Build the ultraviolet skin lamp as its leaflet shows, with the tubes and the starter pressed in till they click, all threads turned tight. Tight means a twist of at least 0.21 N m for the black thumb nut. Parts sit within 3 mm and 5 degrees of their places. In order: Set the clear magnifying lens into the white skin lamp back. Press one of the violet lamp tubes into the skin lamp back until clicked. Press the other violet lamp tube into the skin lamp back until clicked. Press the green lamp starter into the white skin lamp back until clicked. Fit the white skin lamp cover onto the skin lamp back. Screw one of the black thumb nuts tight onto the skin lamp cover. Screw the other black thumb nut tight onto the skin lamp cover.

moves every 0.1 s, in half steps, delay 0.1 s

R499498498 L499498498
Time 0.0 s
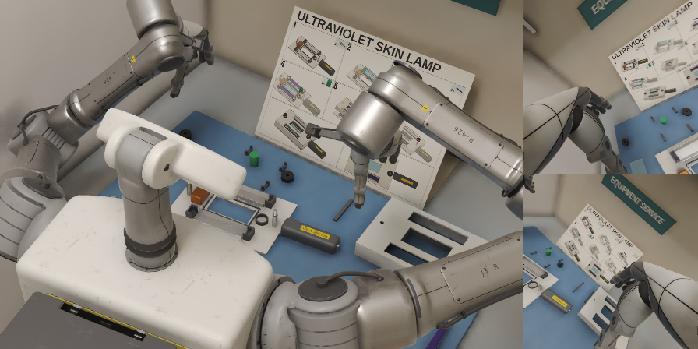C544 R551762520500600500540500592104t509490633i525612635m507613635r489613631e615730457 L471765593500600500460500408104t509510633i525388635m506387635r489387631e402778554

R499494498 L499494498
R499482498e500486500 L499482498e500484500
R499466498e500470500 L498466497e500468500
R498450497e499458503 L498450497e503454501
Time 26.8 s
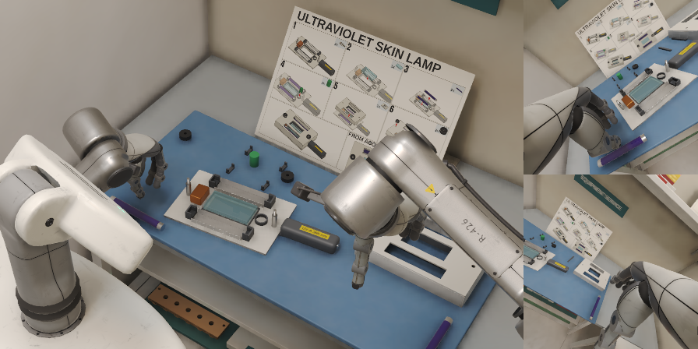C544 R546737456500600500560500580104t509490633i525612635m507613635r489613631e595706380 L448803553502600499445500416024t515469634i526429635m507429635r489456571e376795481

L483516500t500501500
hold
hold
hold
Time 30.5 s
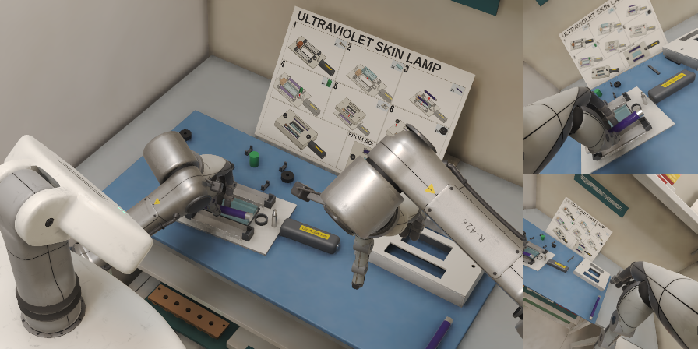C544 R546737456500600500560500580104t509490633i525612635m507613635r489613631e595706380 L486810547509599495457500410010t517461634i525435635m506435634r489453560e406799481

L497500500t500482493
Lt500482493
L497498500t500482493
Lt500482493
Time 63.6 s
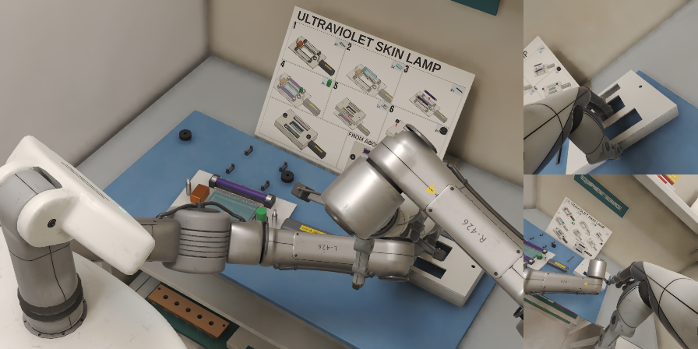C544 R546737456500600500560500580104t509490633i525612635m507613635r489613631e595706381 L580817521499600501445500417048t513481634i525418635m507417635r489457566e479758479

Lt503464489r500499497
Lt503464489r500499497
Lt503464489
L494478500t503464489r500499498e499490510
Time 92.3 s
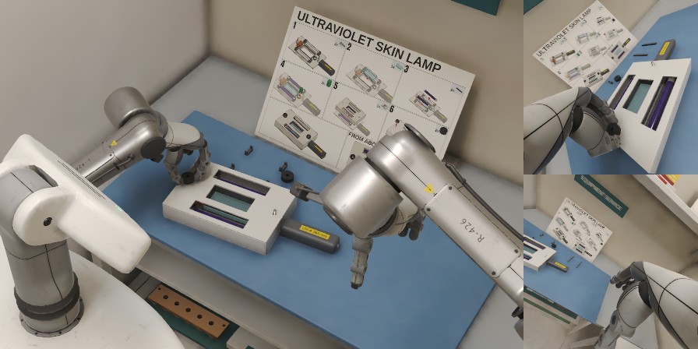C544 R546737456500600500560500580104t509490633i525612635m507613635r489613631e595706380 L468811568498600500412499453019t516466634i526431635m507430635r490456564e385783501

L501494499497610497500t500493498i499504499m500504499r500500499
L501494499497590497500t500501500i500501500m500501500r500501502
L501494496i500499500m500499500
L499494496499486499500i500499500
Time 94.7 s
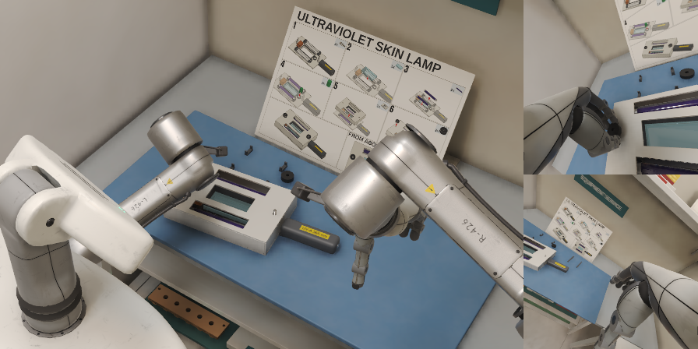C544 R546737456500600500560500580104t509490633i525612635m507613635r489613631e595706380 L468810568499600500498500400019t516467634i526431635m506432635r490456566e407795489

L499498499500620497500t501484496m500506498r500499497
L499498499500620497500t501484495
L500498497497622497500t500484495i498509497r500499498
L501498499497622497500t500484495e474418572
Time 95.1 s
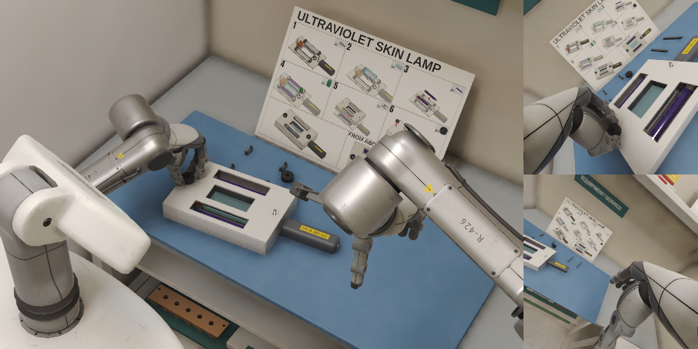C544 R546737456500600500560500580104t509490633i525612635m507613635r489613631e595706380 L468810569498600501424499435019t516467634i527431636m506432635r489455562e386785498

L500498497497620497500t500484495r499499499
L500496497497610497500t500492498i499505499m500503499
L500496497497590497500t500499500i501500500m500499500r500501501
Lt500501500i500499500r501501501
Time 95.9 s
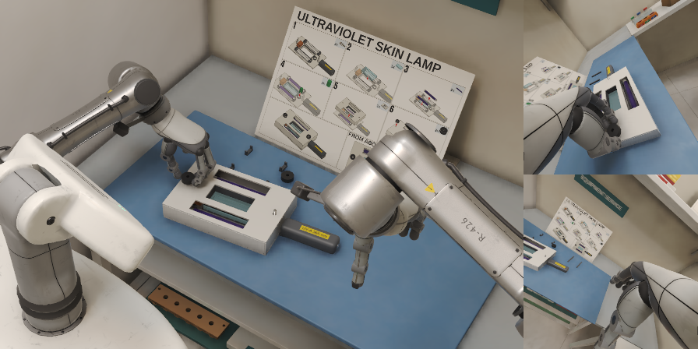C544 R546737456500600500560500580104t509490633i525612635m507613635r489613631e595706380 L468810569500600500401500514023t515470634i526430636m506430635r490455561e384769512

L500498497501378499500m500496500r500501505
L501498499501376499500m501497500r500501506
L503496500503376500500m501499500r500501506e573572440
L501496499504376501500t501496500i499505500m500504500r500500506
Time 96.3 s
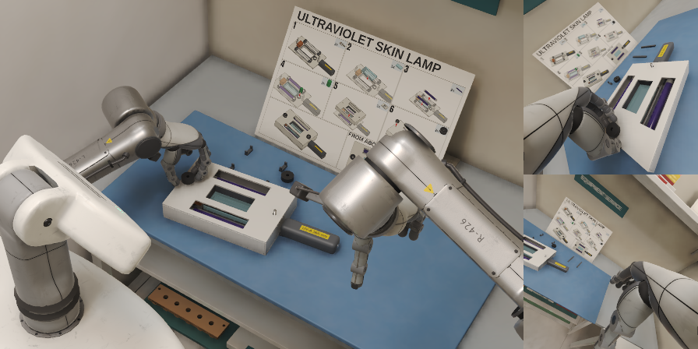C544 R546737456500600500560500580104t509490633i525612635m507613635r489613631e595706380 L468811568500600498423499436032t515473634i526425636m506425635r490456566e384784499

L503496497504378501500t501495500i499506500m500505500
L503496497503388503500i500506500m500505500
L500496497503408503500t501496501i500501500m500505500
Lt501497500m500501499
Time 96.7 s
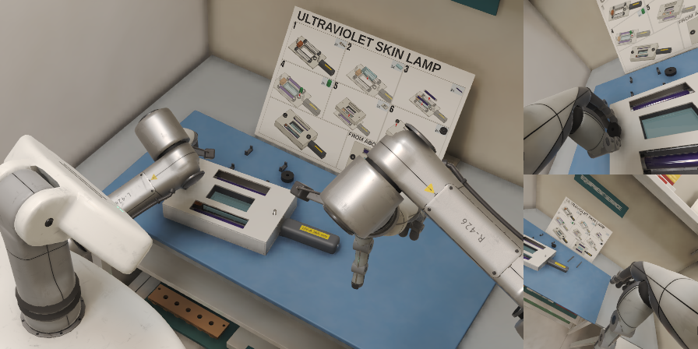C544 R546737456500600500560500580104t509490633i525612635m507613635r489613631e595706380 L468811568501600499498499400024t515469634i526430636m507429636r490456571e405794490

L499496499503512503500t500499500i499503499m500502499
L497496500501564501500t500495498i499507498m500504498r500500499
L497496500500598500500t501490497i499509498m500507498r500500497e403482525
L497498500500614500500t501486496i499509498m500508497
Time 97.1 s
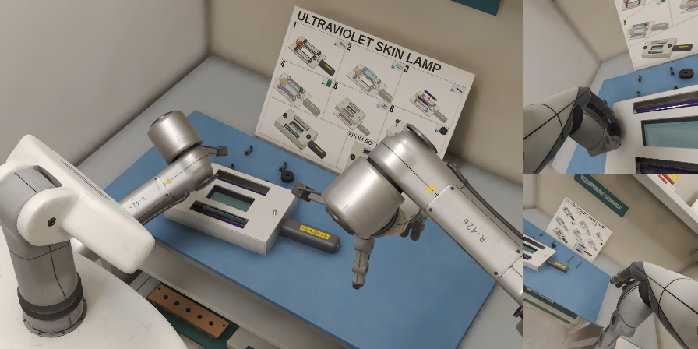C544 R546737456500600500560500580104t509490633i525612635m507613635r489613631e595706380 L469810568500600500497500400021t516468634i526430636m507430635r490456571e405794490

L497496500500620497500t501485495i499509498m500509497r499500497
L499496499500622497500t501484495r499500497
L499496499500622497500t501484495r500500497
L499496499497620497500t501484495r500500497e474418570
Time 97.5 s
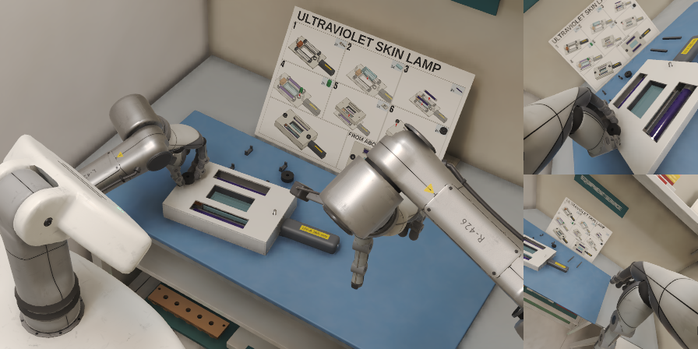C544 R546737456500600500560500580104t509490633i525612635m507613635r489613631e595706380 L469811568498600500424499435019t516467634i526432636m507431635r489456567e385784499

L499496499497620497500t501484495r500499497
L499494499497610497500t500492498i499504499m500504499r500500499
L499494499497590497500t500501500i499500500m500501500r500500502
L500494497i500499500m500499500
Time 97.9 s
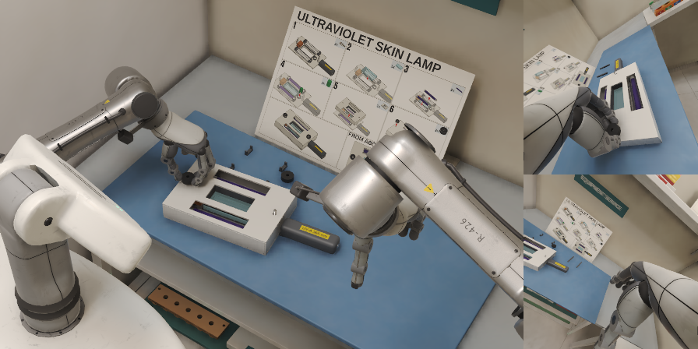C544 R546737456500600500560500580104t509490633i525612635m507613635r489613631e595706380 L469811569499600501401499514019t516467634i526432636m507431635r489455564e384768513

L500494497499488499500
L497496497500436500500t500500499i500499500m500499500
L496498496500400500500m500499500e459556448
L499498496501384499500t499504500i500495500m500495500
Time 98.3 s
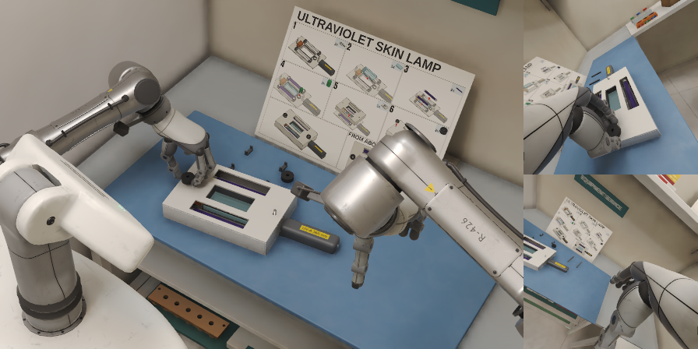C544 R546737456500600500560500580104t509490633i525612635m507613635r489613631e595706380 L468810569499600500401499514023t515469634i526430636m507429636r489456566e383767513

L500498497501378499500i500494499m500495499r500501502e505580432
L503498497501378499500r500501504
L503500497503378500500i500499500m499500500
L503498497504378501500t500497500i499506500m500504500r500500503
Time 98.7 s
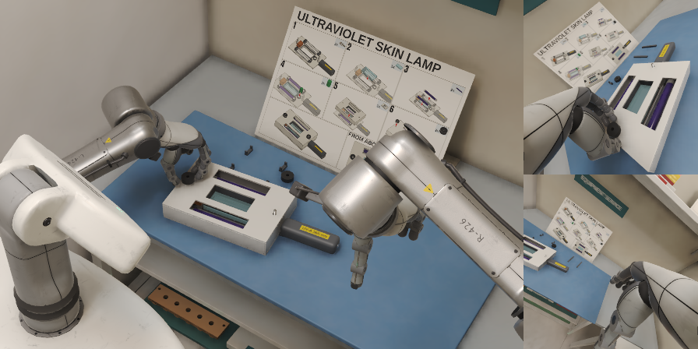C544 R546737456500600500560500580104t509490633i525612635m507613635r489613631e595706380 L468810568500600499417499444031t515472634i526425635m507424635r489456567e382783500

L503498497503378503500t501496500i499509500m500508500
L503496497501388501500i500506500m500505500
L500498497503408503500t500497500i500500499m500504500
L500498497501454504500t500497500i500499499m500504500
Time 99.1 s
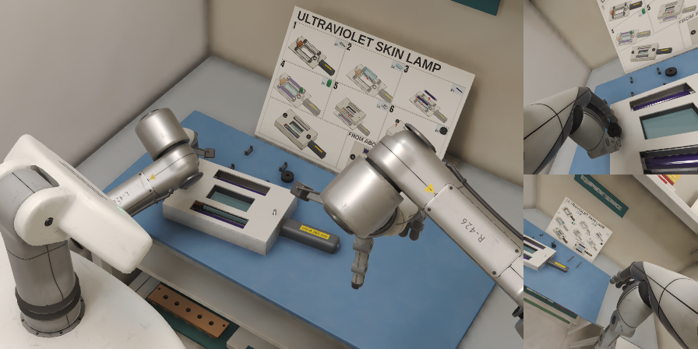C544 R546737456500600500560500580104t509490633i525612635m507613635r489613631e595706380 L468810568502600499498499400023t515469634i526430636m507430635r489457571e403793491

L500498497501512504500t500501500i500502500m501500500
L497498500501564501500t500495499i499506500m500503499r500500499
L497498500500598500500t501489497i499508499m500505498r500500497e403480525
L497498500500616500500t501485495i498510497m499507497
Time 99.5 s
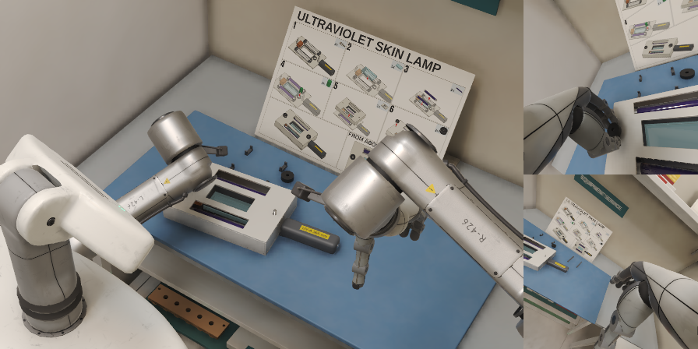C544 R546737456500600500560500580104t509490633i525612635m507613635r489613631e595706380 L469810568500600500498500400022t515468634i526430636m507431635r489457571e404793491

L500498500499622499500t501486496r500500497
L501498499500622497500t501485496i499511497m500507497r500500497
L500496497499622496500t501485496r500500497
L500496497497620497500t501484495m500506498r500499497e478418568
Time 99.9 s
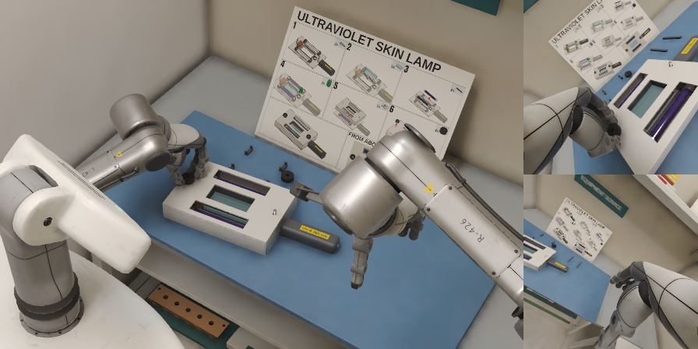C544 R546737456500600500560500580104t509490633i525612635m507613635r489613631e595706380 L469811569498600501424499435019t516467634i525431635m506433634r489457567e383782500

L500496497497620497500t501485495r500499497
L500496497497610497500t500492498i499505499m500503499r500500499
L500494497497592497500t500500501i499500500m501500500r500501502
L499494496499562499500t500501500i500499500m500499500
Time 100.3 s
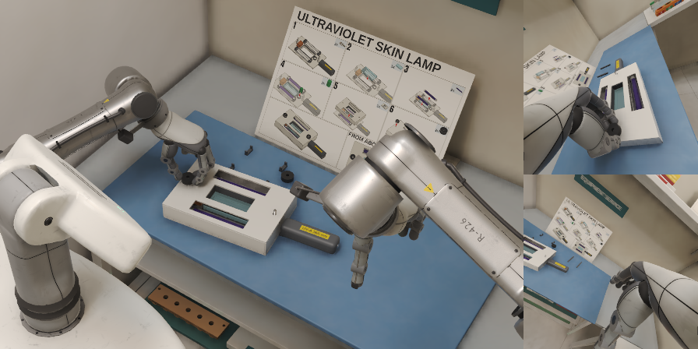C544 R546737456500600500560500580104t509490633i525612635m507613635r489613631e595706380 L469811569499600501401499513019t516467634i526431636m507433635r489456563e383766514

L499496496499528499500
L499496496t500500499i500499499m500499499
Lt500501500
L500496497500500500500t499504500i500496500m500496500
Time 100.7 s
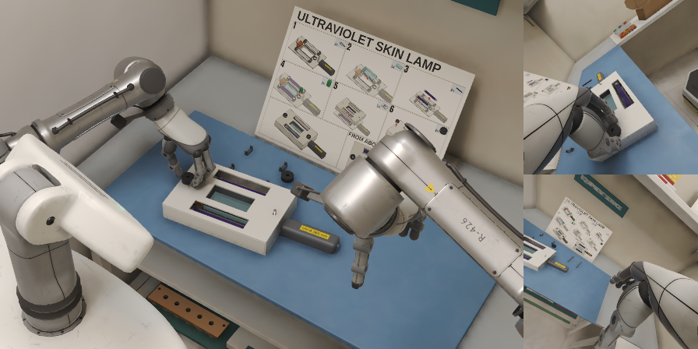C544 R546737456500600500560500580104t509490633i525612635m507613635r489613631e595706380 L469810569500600500408500540023t515469634i526430636m507431635r489457566e388762517

Lm500496500
Lt500502500e518514496
Lr500500502e530530487
Lr500500504e538538481
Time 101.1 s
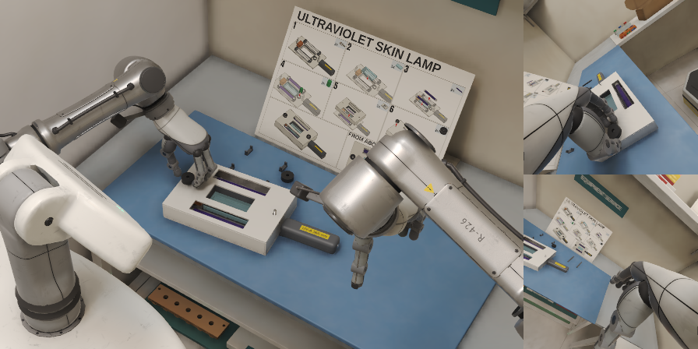C544 R546737456500600500560500580104t509490633i525612635m507613635r489613631e595706380 L469810569501600500408501540030t515473634i526426636m507427635r489457566e389763517

Lm500499501r500500504e535530484
L500500497t500501501i499500500r500500503
hold
Lt500501500
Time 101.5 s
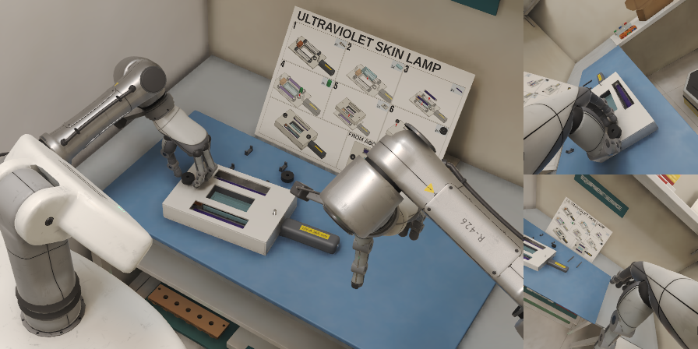C544 R546737456500600500560500580104t509490633i525612635m507613635r489613631e595706380 L469810569501600500408501540031t515473634i526426636m507425635r489457570e394770514

hold
hold
L497498497500472500500
L497498497500442500500
L497498494500412500500e466558447
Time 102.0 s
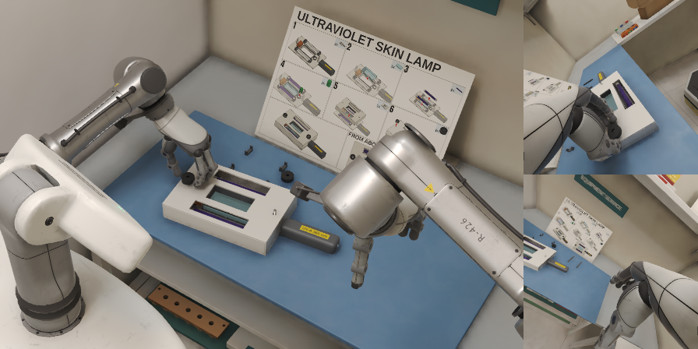C544 R546737456500600500560500580104t509490633i525612635m507613635r489613631e595706380 L469810569500600500406500534032t515474634i525426636m507425635r489457571e393771513

L497498494500392500500
L500500494500380500500e502578424
L501498496503378500500
L503498497503378500500
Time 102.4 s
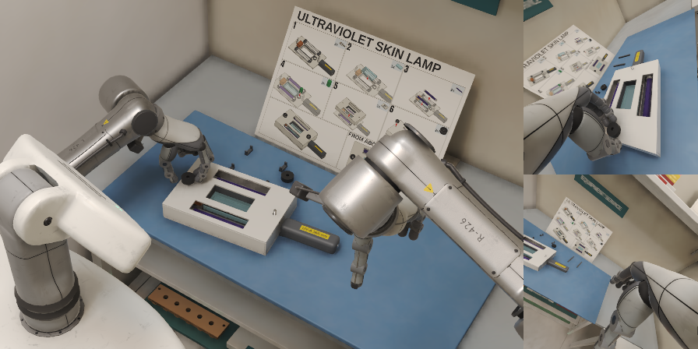C544 R546737456500600500560500580104t509490633i525612635m507613635r489613631e595706380 L468810568500600499407499463032t515474634i525426636m507425635r489457571e387784500

L503500497503380500500t500499500i500502500m500502500e590556437
L501500496501380501500t501495500i500506500m500505500
L501498496501382504500m500505500
L501496496501398504500t501496500i500506500m500505500
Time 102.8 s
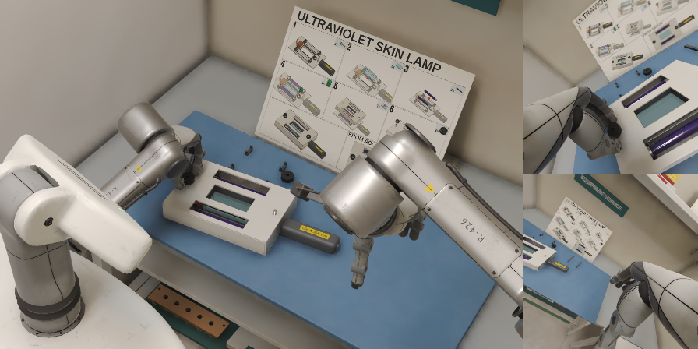C544 R546737456500600500560500580104t509490633i525612635m507613635r489613631e595706380 L468811568502600499468499405028t515472634i525428636m507427636r489457571e403796487

L501498496501426504500t501497501i500500499m500505500
L499500499503484503500t501496500m500501499
L499500499503540503500t500497499i499505499m500503498
L496500499500584503500t501491497i499508499m500506498r500499498e418498520
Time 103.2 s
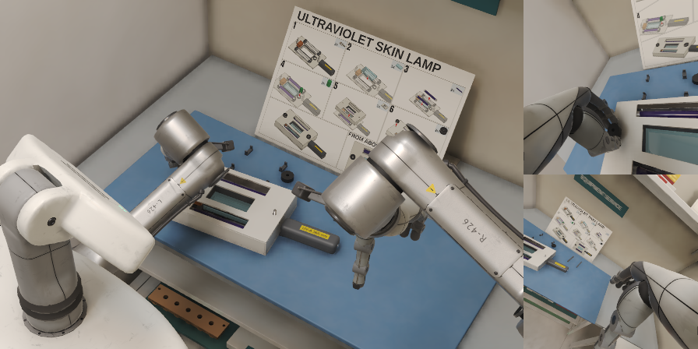C544 R547737456500600500560500580104t509490633i525612635m507613635r489613631e595706380 L469810568501600500517500401022t515469635i526430635m507430636r489457571e418796484

L497498500500608500500t501486495i499511498m499509497r500500497
L497498500499620499500t501484495m499509497r500500497
L497498500499622499500t501484495r500500497
L497498500499622499500t501484495r500500497
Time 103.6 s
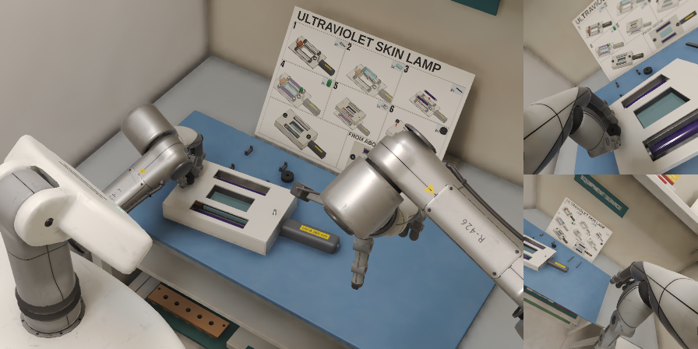C544 R546737456500600500560500580104t509490633i525612635m507613635r489613631e595706380 L469811568499600500459500409020t516468634i526432636m506432635r489456568e399794489

L499498499500622497500t501484495r500500497
L499498499499624496500t501484495r500499497e480420578
L497496500497620497500t501488497i499506498m500505498r500500498
L499496499497602497500t500496499i500502499m500502499r500500501
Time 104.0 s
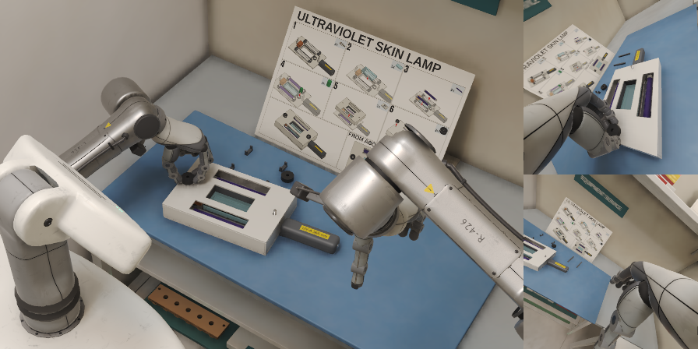C544 R546737456500600500560500580104t509490633i525612635m507613635r489613631e595706380 L469811568499600501401499484019t516468634i526433636m506432635r489456564e387780504

L499496499499572499500t500501500i500499500m500499500
L499496499499516499500
L497496497499460499500i500499500m500499500
L497498494500416500500t500501500i500499500m500499500e470554451
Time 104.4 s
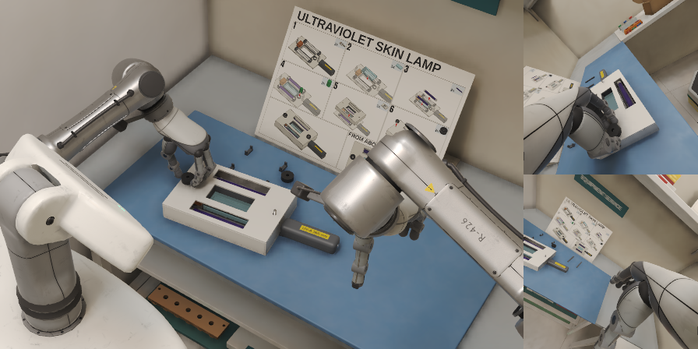C544 R546737457500600500560500580104t509490633i525612635m507613635r489613631e595706380 L469811569500600501405500532023t515470634i526431636m506431635r489456565e391770513

L497498494500392500500t500503500i500497500m500497500
L499498496500380500500i499496500m500496500e502576426
L500498497501378499500i499496500
L503500497503378500500r500500501
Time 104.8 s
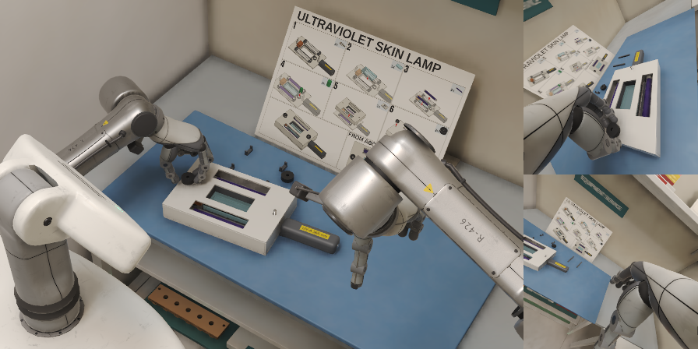C544 R546737456500600500560500580104t509490633i525612635m507613635r489613631e595706380 L468810568500600499407499463029t515472634i526427636m506427635r489456565e386783501

L503500497501378501500t500498501i500503500m501502500r500501506
L503498497501380501500t501496501i500507500m501505500
L503498497503382503500t501495500m500505500r500500504
L501498496503398503500t501494500i500502500m500506500
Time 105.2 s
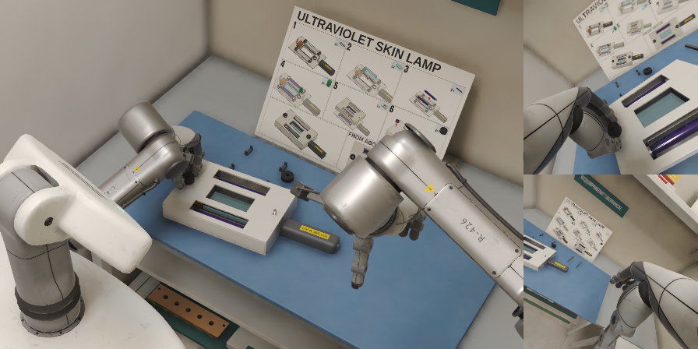C544 R546737456500600500560500580104t509490633i525612635m507613635r489613631e595706380 L468811568502600499468499405026t515471635i526429636m507428636r489457570e401795488

L500498497501428504500t500496499i499504499m500502499
L499498499501484504500t501491497i499508498m500504498r500500498
L499498499500538503500t501485495i498511497m500506497r500500497
L497498500501584501500t501486496m500505498r500500497
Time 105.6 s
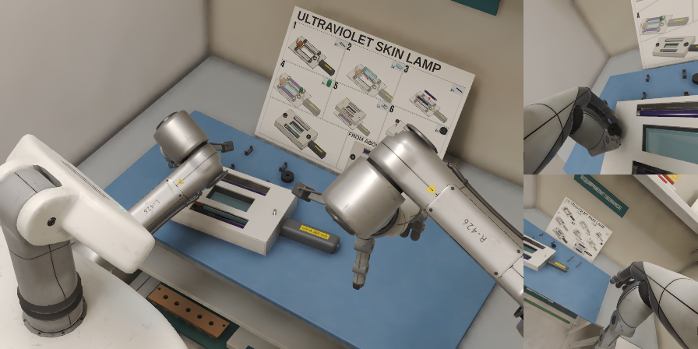C544 R546737456500600500560500580104t509490633i525612635m507613635r489613631e595706380 L469810568501600500519500402021t516468635i526430636m507431635r489457571e416796485

L497498500500610500500t501485496r500500497
L499498499500620500500t501484495i499511496m500505498r500500497
L500498500499622499500t501484495r500500497
L500498500500622497500t501485495r500499497
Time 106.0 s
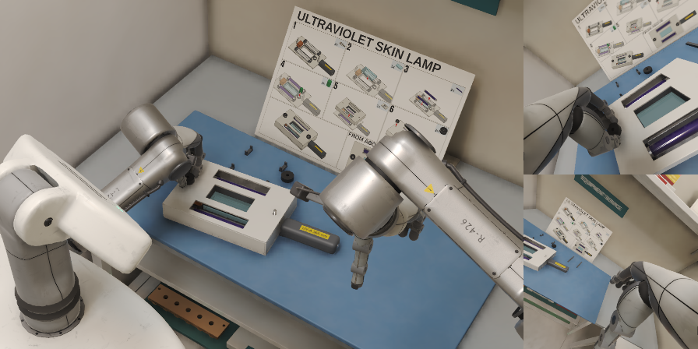C544 R546737456500600500560500580104t509490633i525612635m507613635r489613631e595706380 L468811568499600500449500414019t516466634i526430636m507432635r489457566e398793490

L499496499500622497500t501484495i498510497r500499497
L500496497497622497500t501484495r500499497e481418579
L500496497497620497500t501488497i498508498m500504499
L500494497497602497500t500496499i500503499m500501499r500500501
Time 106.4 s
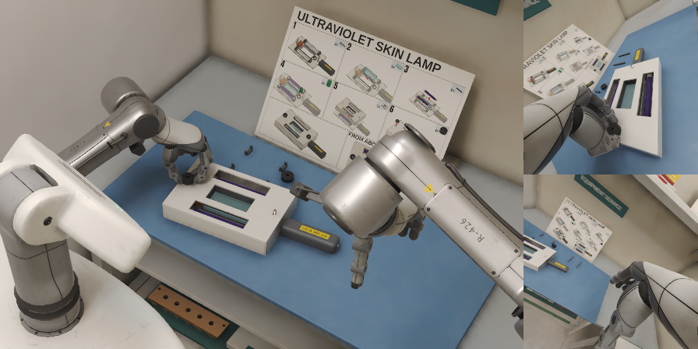C544 R546737456500600500560500580104t509490633i525612635m507613635r489613631e595706380 L468811569499600501404499473019t516466634i526431635m507432634r489456563e386779505

L499494496497572497500t500501500i501500500m500499500
L499496496499516499500i500499500
L499496496500460500500i500499500m500499500
L497496494500416500500t500500499i500499500m500499500e467554451
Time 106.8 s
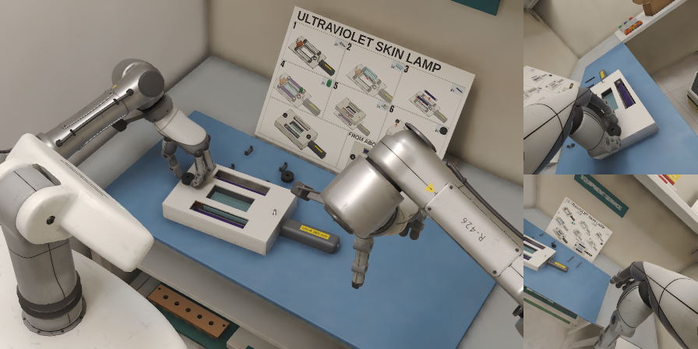C544 R546737457500600500560500580104t509490633i525612635m507613635r489613631e595706380 L469811569500600500405500532022t515469634i527430636m507431635r489455563e390769513

L499498496500390500500t500502500i500497500m500497500
L500500497501380499500t499504500i500496500m500496500e498578428
L501498499501378499500
L503498497501376499500t500502500
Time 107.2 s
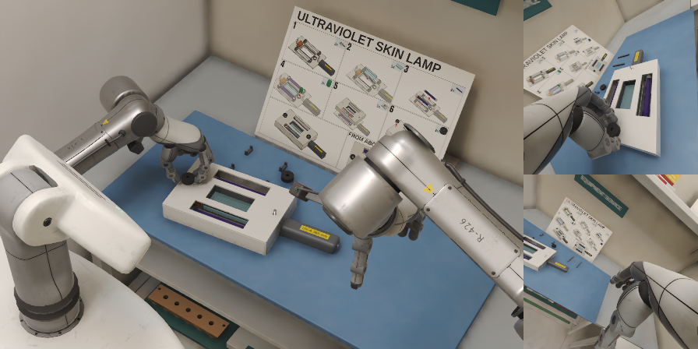C544 R546737456500600500560500580104t509490633i525612635m507613635r489613631e595706380 L468811568499600499407499464028t515470634i527427636m507426635r489455563e385782502

L503496497503376500500t500498501i499503500m500501501r500501508e591560438
L500496497503378503500t501496501i499506500m500504501
L500496497503380503500t501495500i499506500m500505500
L503496497503398503500t501494500i499501500m500506500
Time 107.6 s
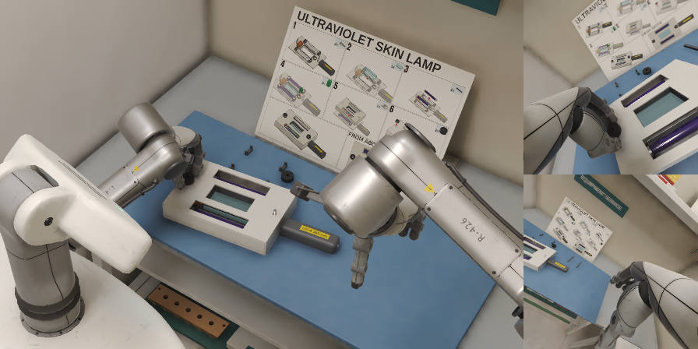C544 R546737456500600500560500580104t509490633i525612635m507613635r489613631e595706380 L468811568501600498468499405027t515470635i526428636m507427636r489457570e400794489

L503498497503422503500t500497499i499503499m500501499
L500496497503454503500t501491497i499506498m500503498r500500498
L499496499t501485495i499509497m499506497r500500497
Lt501483495i499510497m499508497r500500497
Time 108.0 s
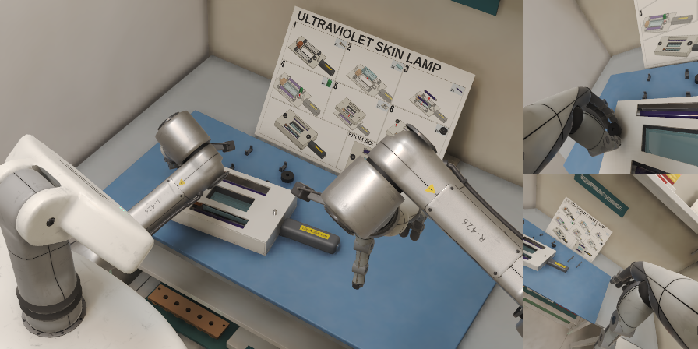C544 R546737456500600500560500580104t509490633i525612635m507613635r489613631e595706380 L468811568501600500524499403022t516468634i526430636m507430635r489456571e417796485

Lt501484495r500500497
Lt501484495r500500497
Lt501483495r500500497
Lt501484495r500499497
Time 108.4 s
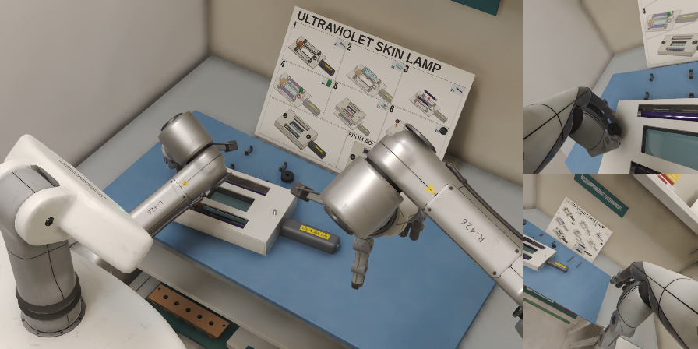C544 R546737456500600500560500580104t509490633i525612635m507613635r489613631e595706380 L468811568500600500525500403020t516467634i526431635m506431635r489456567e418795485

L499494501t501484495r500499497
Lt501483495r500499497
Lt501483495r500499497
Lt501483495m500506498
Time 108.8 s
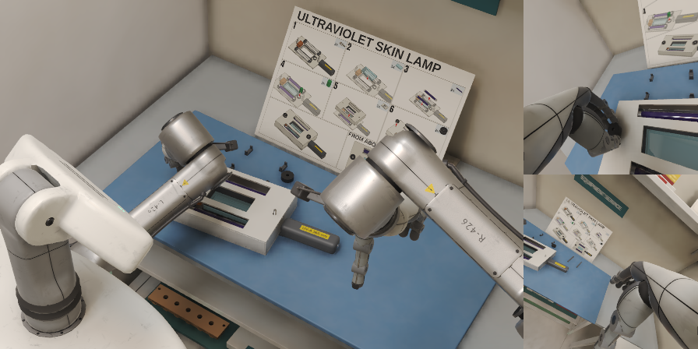C544 R546737456500600500560500580104t509490633i525612635m507613635r489613631e595706380 L469811568500600500525500403020t516467634i526431635m506432635r489455563e418795486

Lt501483495r500499499
L499494499500514500500t501483495r500499499
L499494499500540500500t500483495e459500510
L499494499500572500500t500484495
